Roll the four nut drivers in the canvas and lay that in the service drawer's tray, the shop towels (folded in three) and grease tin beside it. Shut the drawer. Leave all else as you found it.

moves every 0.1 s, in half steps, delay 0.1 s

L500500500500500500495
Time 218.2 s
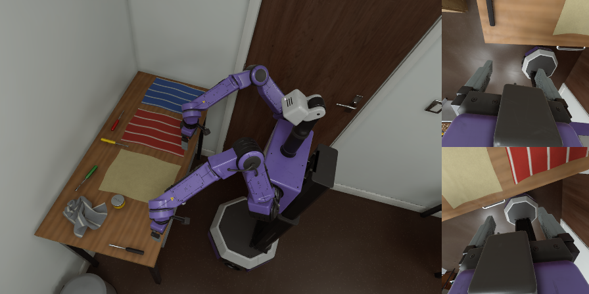C555 R497766438500600500537500593094e566691482 L478770332500600500537500593094e544673362

L492502497500498500500
L479506491500496500490
L459514481500492500500
L440524473500490500491
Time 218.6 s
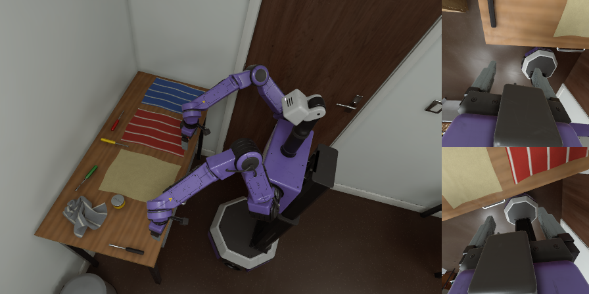C555 R497766438500600500537500593094e566691482 L476770331500600500535500594079e542673362

L428532469500488500500
L423538468500488500492
L427544470499488502500
L433548473499490502494
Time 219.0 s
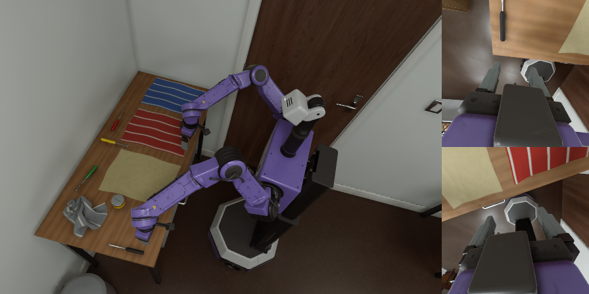C555 R497766438500600500537500593094e566691482 L463776325501600500528500596062e530679357

L439550478499492502500
L444552481500492503494
L448558485
L453562489500496503496e451558487
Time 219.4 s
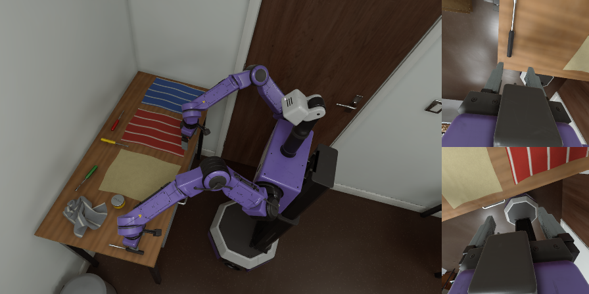C555 R497766438500600500537500593094e566691482 L452785321501600500523500597050e519688352

L457568490500496500500
L463574492
L469570494
L478556498
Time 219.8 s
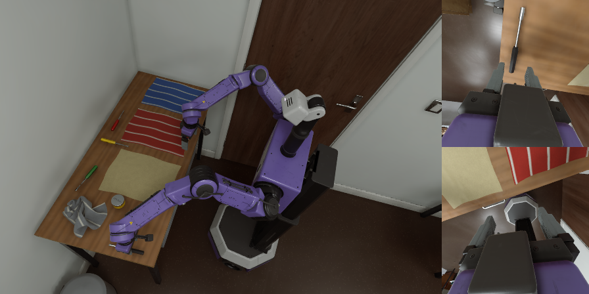C555 R497766438500600500537500593094e566691482 L444798319501600500521500598046e511699349

L488534499
L494516501
hold
hold
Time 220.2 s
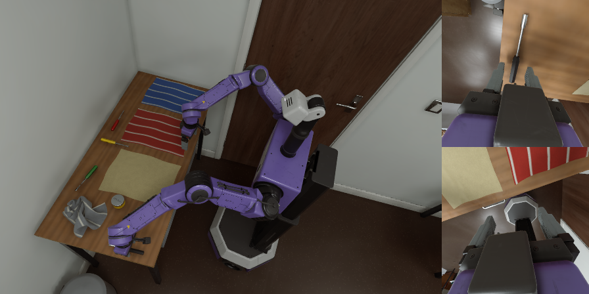C555 R497766438500600500537500593094e566691482 L442804319501600500521500598046e507705348

hold
L500500500500500500496
L500504500
L500508500
L500512500
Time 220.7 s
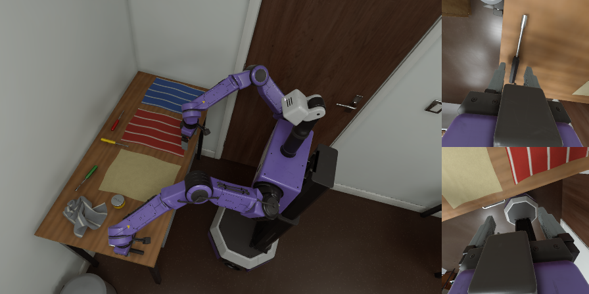C555 R497766438500600500537500593094e566691482 L442805319501600500521500598042e507706348

L500514500499498502497
L500514500
L500514500
L500512500
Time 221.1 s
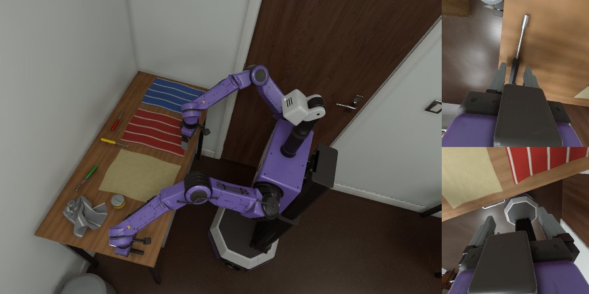C555 R497766438500600500537500593094e566691482 L442807319500600500520500598039e507707348

L500514500500500500497
L500514500
L500514500
L500512500
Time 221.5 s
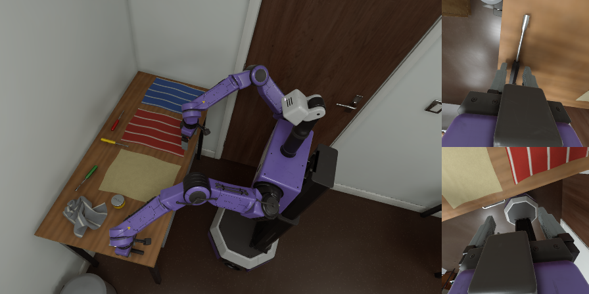C555 R497766438500600500537500593094e566691482 L442810319500600500520500598036e506708348

L500512500
L499508502
hold
hold
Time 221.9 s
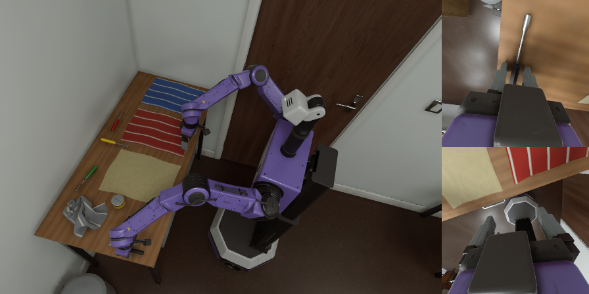C555 R497766438500600500537500593094e566691482 L441812319500600499520500598036e505710347

L500500500
hold
L500500500502500501494
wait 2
L500500500500500500494
hold
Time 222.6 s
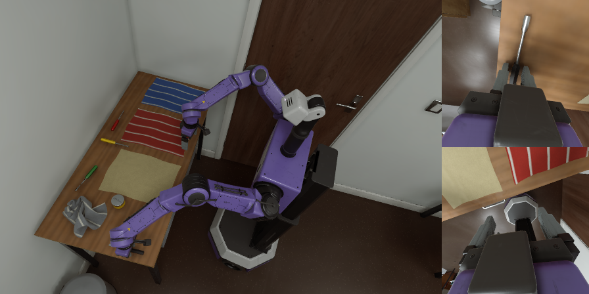C555 R497766438500600500537500593094e566691482 L441812319500600500520500598030e505710347

L501500498500500500494
hold
L500498500500500500494
hold
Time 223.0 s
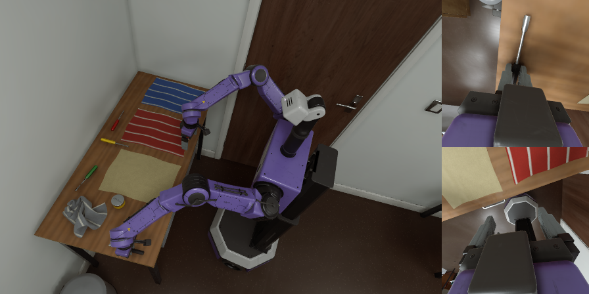C555 R497766438500600500537500593094e566691482 L441812319500600500520500598018e505710347

hold
L502500501
L502500501500500500494
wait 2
L500492500500502500500
L502484501
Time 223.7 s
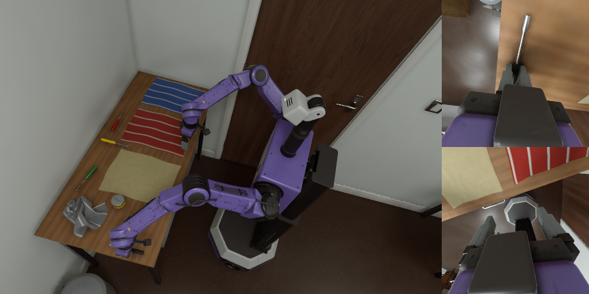C555 R497766438500600500537500593094e566691482 L441812319500600500520500598017e505710347

L503468502500504500500
L506456505498506499500
L509444507498510499500
L511442509498514499500e520462513
